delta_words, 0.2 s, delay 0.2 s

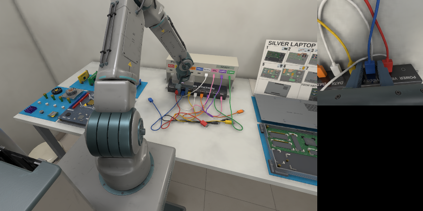R 123 525 735, 8 96 25, -96 0 29, 29. Base. Camera 550, -2 64 77, 100 3 0

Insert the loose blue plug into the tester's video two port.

R left 1 up 12 tipaway 0 open 5
